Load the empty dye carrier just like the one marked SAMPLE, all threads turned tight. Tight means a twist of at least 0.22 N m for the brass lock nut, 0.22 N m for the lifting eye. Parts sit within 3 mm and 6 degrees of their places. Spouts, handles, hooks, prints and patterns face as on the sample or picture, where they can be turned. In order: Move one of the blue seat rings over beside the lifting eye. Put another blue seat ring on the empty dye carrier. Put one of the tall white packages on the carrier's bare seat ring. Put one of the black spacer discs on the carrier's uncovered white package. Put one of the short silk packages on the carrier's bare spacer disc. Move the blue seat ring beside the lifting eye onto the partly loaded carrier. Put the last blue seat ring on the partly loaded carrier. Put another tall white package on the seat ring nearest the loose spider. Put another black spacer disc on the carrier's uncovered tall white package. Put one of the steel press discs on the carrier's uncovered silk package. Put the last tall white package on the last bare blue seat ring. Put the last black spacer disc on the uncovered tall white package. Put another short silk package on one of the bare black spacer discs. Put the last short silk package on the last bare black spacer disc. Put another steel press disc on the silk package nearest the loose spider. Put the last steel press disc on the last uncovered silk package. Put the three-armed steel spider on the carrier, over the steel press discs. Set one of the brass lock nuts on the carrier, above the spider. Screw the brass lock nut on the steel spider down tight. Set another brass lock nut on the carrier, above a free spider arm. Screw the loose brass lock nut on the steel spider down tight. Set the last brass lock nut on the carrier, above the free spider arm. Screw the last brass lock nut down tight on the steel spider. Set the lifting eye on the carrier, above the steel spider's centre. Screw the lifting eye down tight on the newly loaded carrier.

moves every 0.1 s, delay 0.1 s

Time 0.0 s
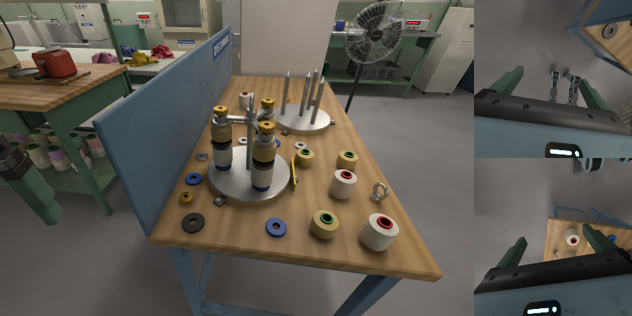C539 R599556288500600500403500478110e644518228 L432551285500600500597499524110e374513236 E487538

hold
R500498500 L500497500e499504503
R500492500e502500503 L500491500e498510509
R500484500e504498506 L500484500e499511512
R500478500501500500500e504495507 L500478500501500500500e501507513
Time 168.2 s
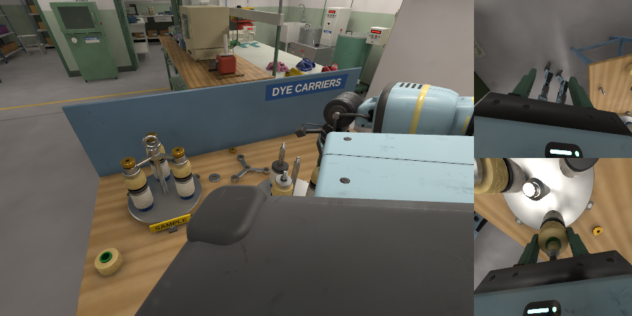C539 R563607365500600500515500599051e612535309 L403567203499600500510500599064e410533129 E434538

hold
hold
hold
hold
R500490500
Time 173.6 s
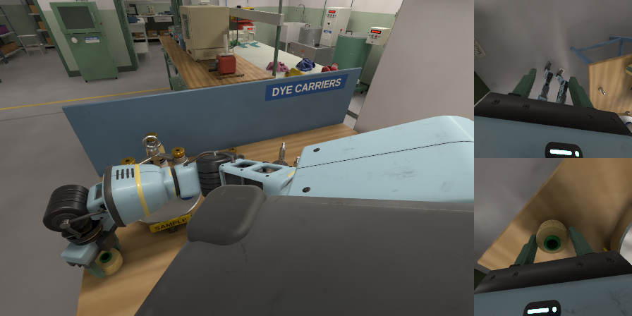C539 R416639319500600500515500599061e489583342 L403567203499600500510500599064e410533129 E434538

hold
R500500500500500500497
hold
hold
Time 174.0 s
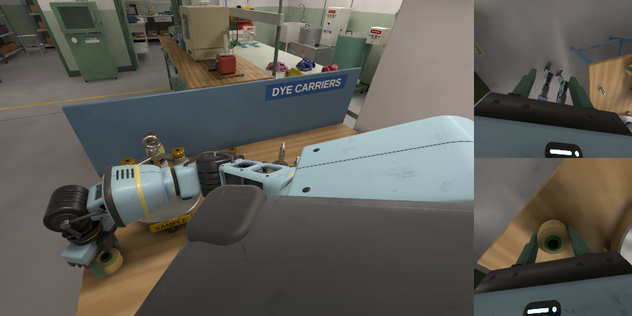C539 R416639319500600500515500599056e489583342 L403567203499600500510500599064e410533129 E434538

R500500500500500500497
hold
hold
hold
R500500500500500500497
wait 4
R500500500500500500497
R500500500500500500496
R500500500500500500508
R500500500500500500508
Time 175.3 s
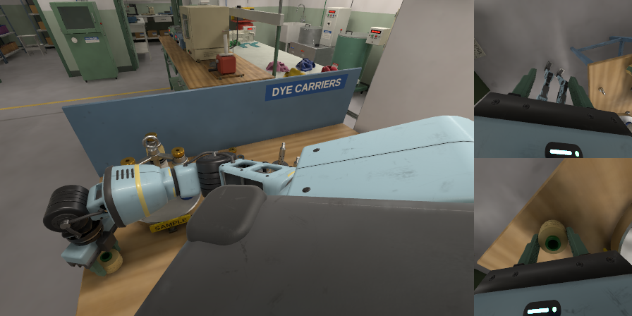C539 R416639319500600500515500599051e489583342 L403567203499600500510500599064e410533129 E434538

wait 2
R505492502
R511484506
R522477514
R534474519
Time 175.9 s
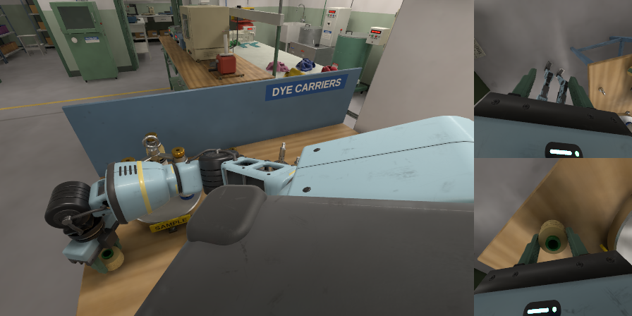C539 R419635321500600500515500599050e494581346 L403567203499600500510500599064e410533129 E434538

R540473522
R543474523
R543474524
R543475524
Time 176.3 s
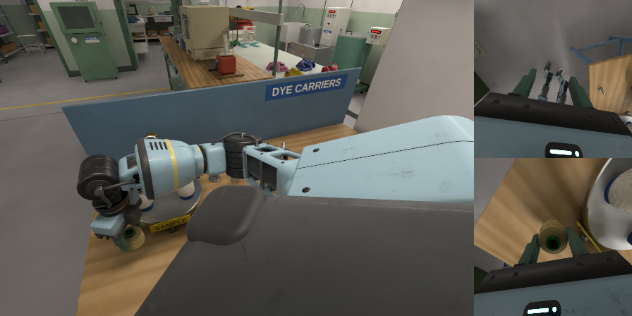C539 R434624329500600500515500599050e506577355 L403567203499600500510500599064e410533128 E434538

R543475524
R544476525
R544476525
R544476524
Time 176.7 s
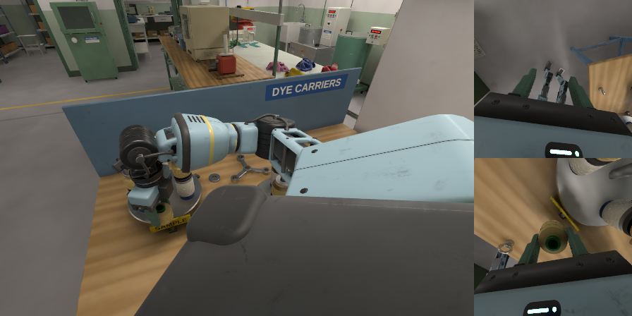C539 R453614339500600500515500599050e525568362 L403567203499600500510500599064e410533129 E434538

R544476524
R543477524
R543477525
R544477525
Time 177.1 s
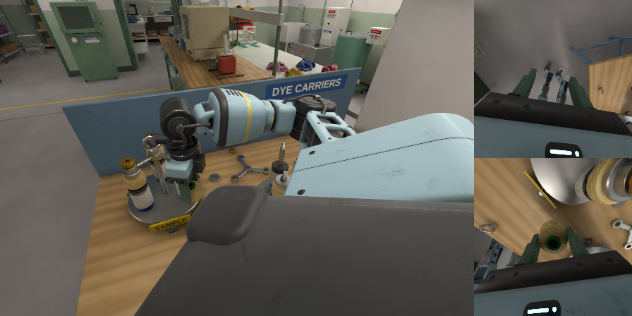C539 R472603350500600500515500599050e547557364 L403567203499600500510500599064e410533129 E434538

R544477525
R544478524
R544478525e543470479
R544478525e539475477
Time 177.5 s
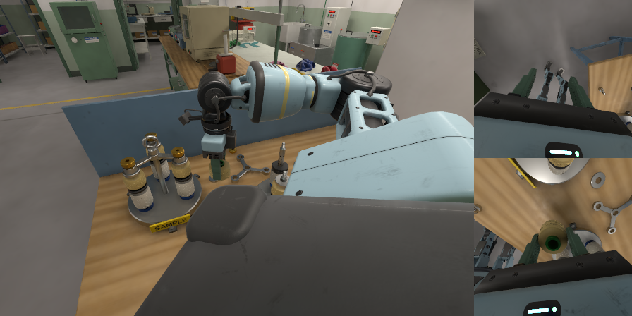C539 R491593360500600500515500599050e567541358 L403567203499600500510500599064e410533129 E434538

R544479525
R544480525
R545481525
R545481526
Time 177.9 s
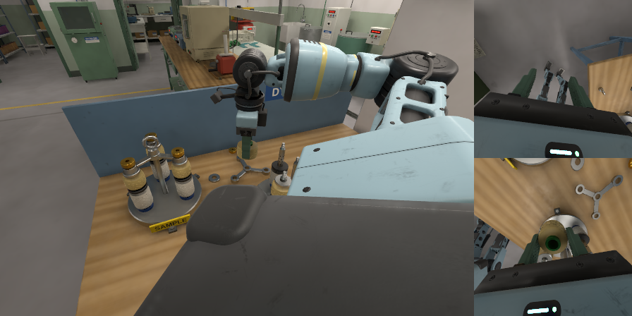C539 R510584371500600500515500599050e583531348 L403567203499600500510500599064e410533129 E434538

R546483526e521492478
R544487525e517496481
R537496521
R528504516
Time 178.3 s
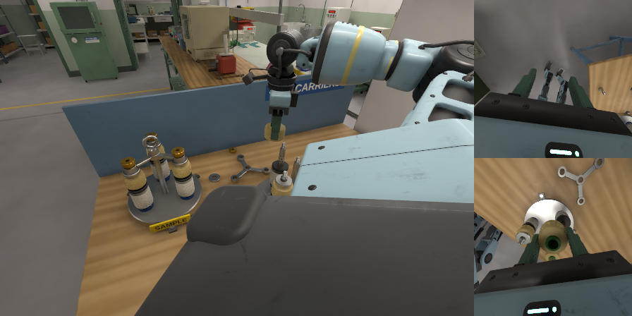C539 R529577382499600500515500599050e593527338 L403567203500600500510500599064e410533129 E434538

R515512509
R505516503
R500511500
hold
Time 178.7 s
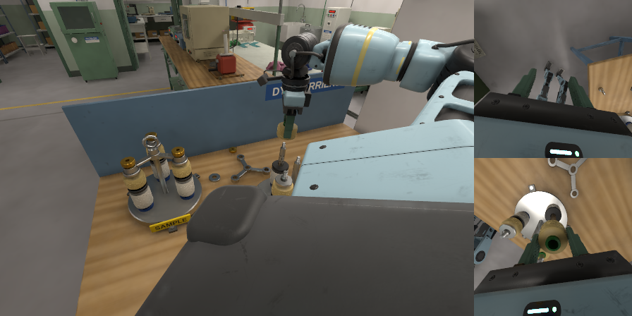C539 R537581386500600500515500599050e595526335 L403566203499600500510500599064e410533128 E434538

hold
R500500500
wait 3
R498507500500500500509
R497514501
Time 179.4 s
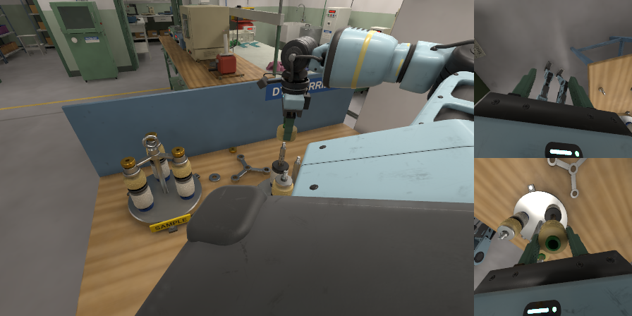C539 R537582386500600500515500599050e595526335 L403567203499600500510500599064e410533129 E434538

R498516501
R500515500
R500514500500500500509
R500514500
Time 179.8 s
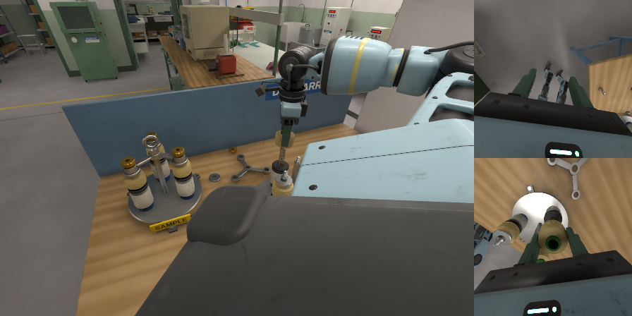C539 R537588386500600500515500599051e595527336 L403567203499600500510500599064e410533128 E434538

R500518500500500500509e501507502
R500527499499500500509e500507503
R500531499e498505504
R500532499500500500509
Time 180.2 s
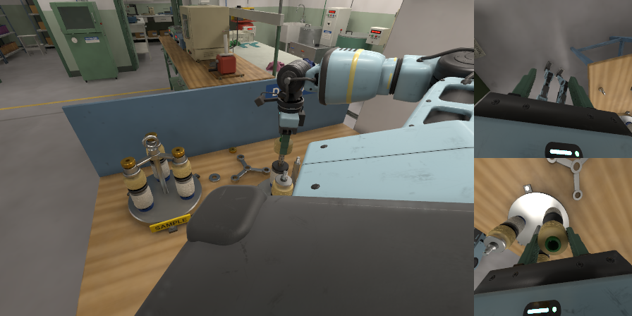C539 R537596386500600500515500599052e594529337 L403567203499600500510500599064e410533129 E434538

R499525500
R500516499
R500507499
hold
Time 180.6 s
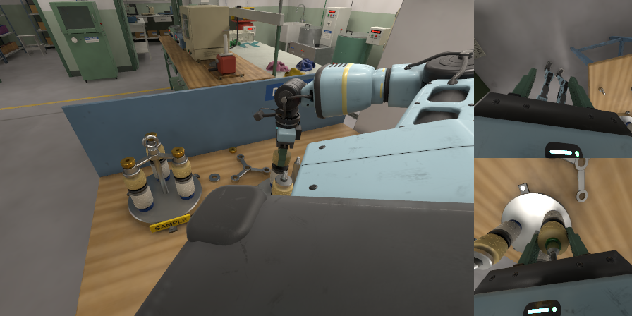C539 R537607386500600500515500599052e593530339 L403567203499600500510500599064e410533128 E434538

hold
R500499499499500500518
hold
R500499500500500500500
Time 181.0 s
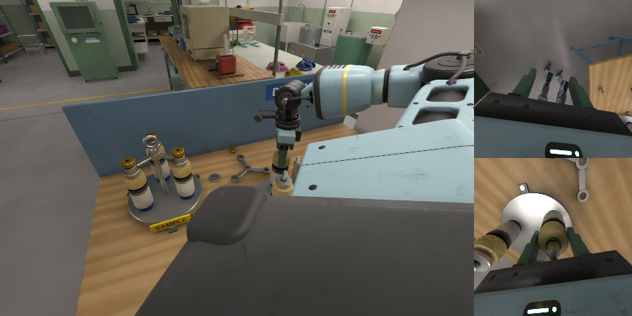C539 R537607386500600499515500599061e593530339 L403567203499600500510500599064e410533128 E434538

hold
R500500500
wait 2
R496495502
R490491504
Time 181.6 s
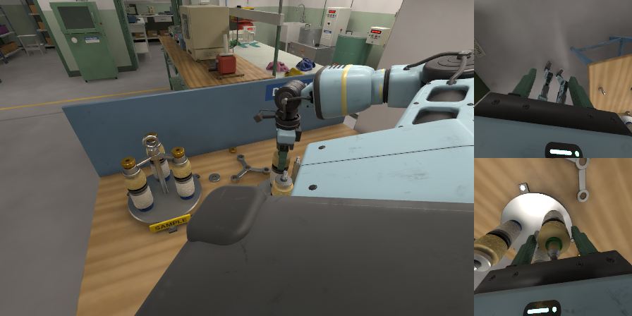C539 R536607386500600500515500599069e593530339 L403567203499600500510500599064e410533129 E434538

R477493507
R464499510
R456505513
R453508514
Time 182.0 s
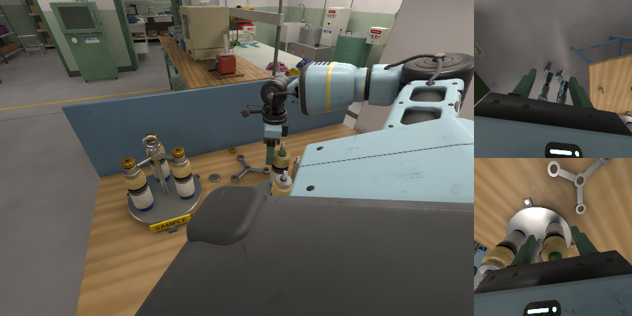C539 R525605390500600500515500599069e587532345 L403567203499600500510500599064e410533129 E434538

R451510513
R452512513
R452514514
R452515514
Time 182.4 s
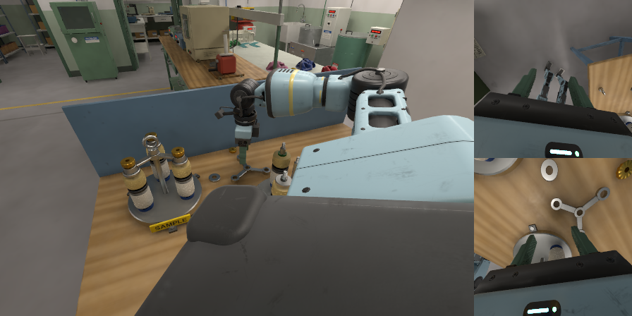C539 R504610396500600499515500599069e572541356 L403567203499600500510500599064e410533129 E434538

R454518513
R456521513
R461525511e459519508
R469528509
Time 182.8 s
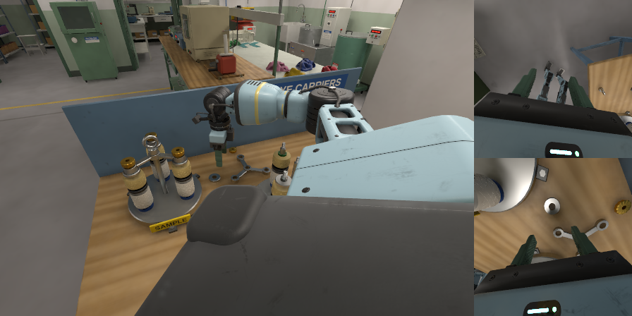C539 R485618401500600499515501599069e553553363 L403567203499600500510500599064e410533129 E434538

R482525506
R494521502
R499511501
R500504500
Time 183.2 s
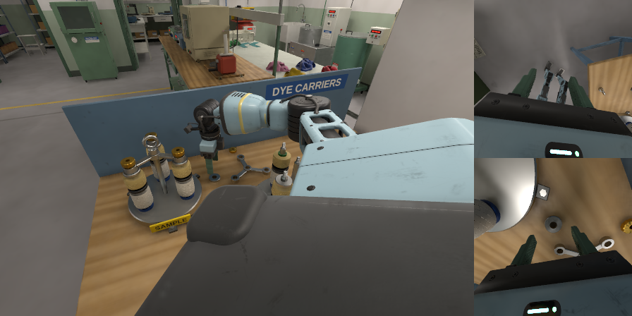C539 R478628403501600499515500599069e542558364 L403567203499600500510500599064e410533129 E434538

hold
hold
hold
R501509500
R501519500
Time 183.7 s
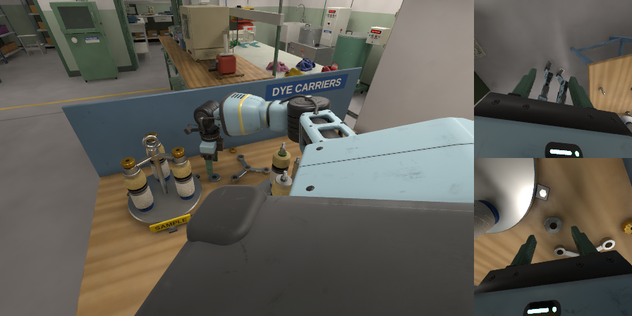C539 R478629403500600500515500599069e542559364 L403567203499600500510500599064e410533129 E434538

R500526500
R499527500
R500522500
R501515500
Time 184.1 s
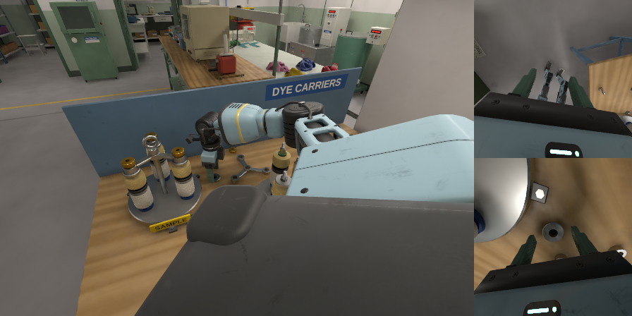C539 R478640403500600500515500599069e540562364 L403567203499600500510500599064e410533128 E434538

R500507499
hold
R500500500
R500500501500500501460
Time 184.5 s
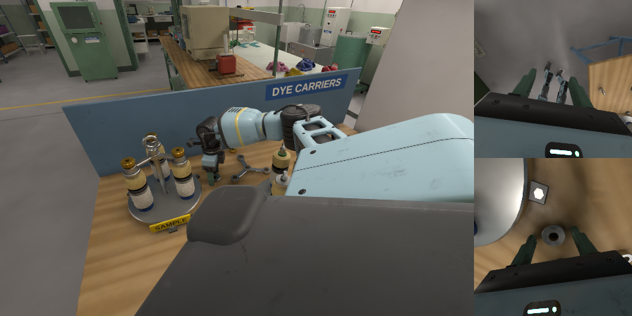C539 R478642403500600500515500599069e539563364 L403567203499600500510500599064e410533129 E434538

R500500500500500501460
R500500500500500500460
R500500500500500500460
R500500500500500500490
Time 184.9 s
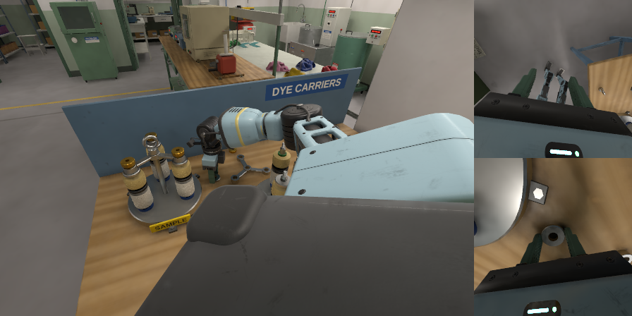C539 R478642403500600500515500599045e540563364 L403567203499600500510500599064e410533129 E434538

R500500500500500500490
R500500500500500500490
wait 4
R503491499
R507481498
R516470496
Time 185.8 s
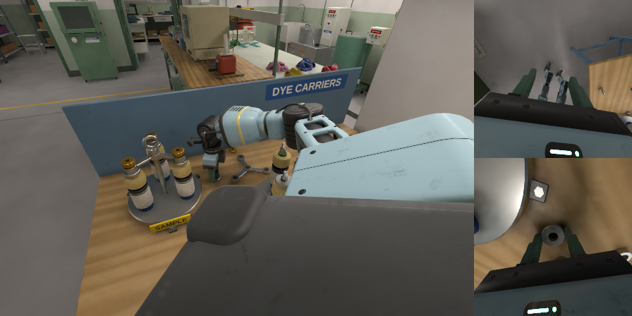C539 R479640403500600500515500599045e541563364 L403567203499600500510500599064e410533128 E434538

R526464493
R532459491
R534459490
R534459490
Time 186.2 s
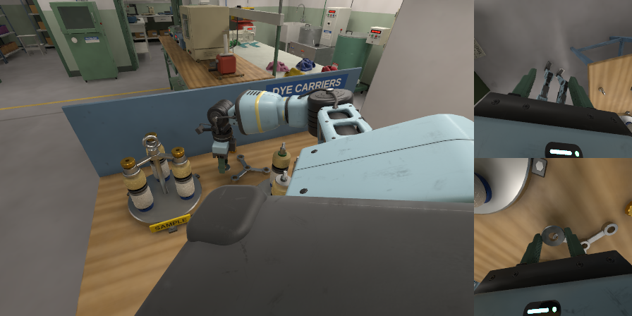C539 R490624400499600500515500599045e553554363 L403567203499600500510500599064e410533129 E434538

R535460490
R536460490
R536460490
R536461490e533483481
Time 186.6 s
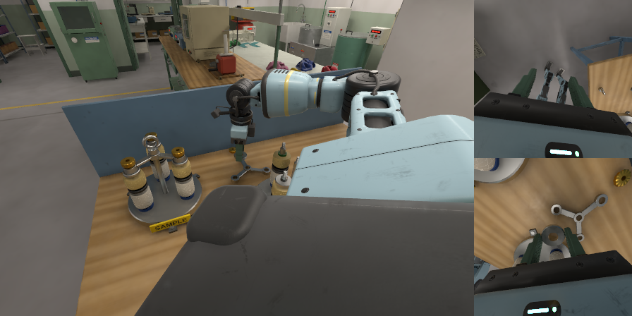C539 R505607395499600500515500599045e569543358 L403567203499600500510500599064e410533129 E434538

R537462490500500499500e532485479
R538463489
R539465489
R538467489
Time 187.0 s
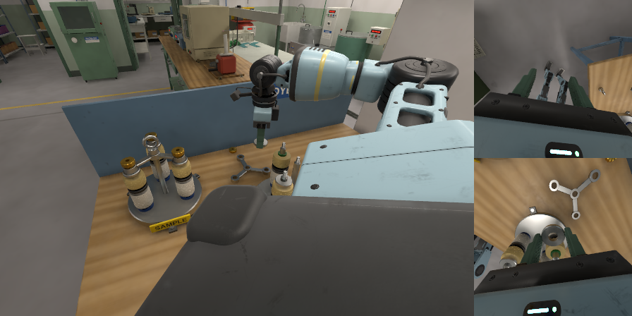C539 R521591390500600500515500599045e583535348 L403567203499600500510500599064e410533128 E434538

R537472490
R530485492
R521500494e513498486
R510511497e507503493
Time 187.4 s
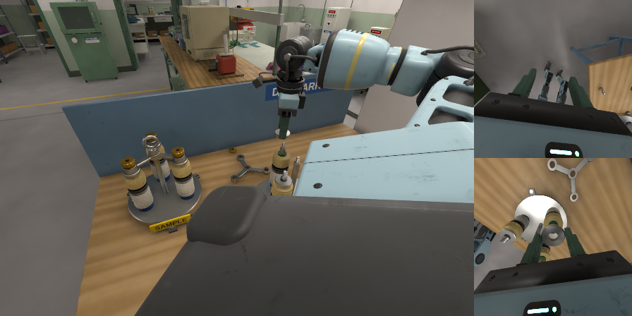C539 R536582386500600500515500599045e595529337 L403567203499600500510500599064e410533129 E434538

R503516499
R500511500
R500503500
hold
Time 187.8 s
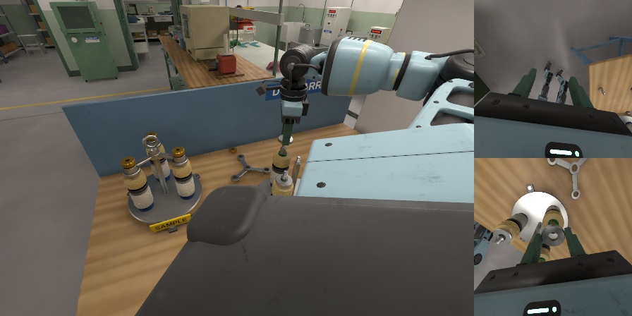C539 R537586386500600500515500599045e596530336 L403566203499600500510500599064e410533128 E434538

hold
hold
R499507501
R498513501
R499515500
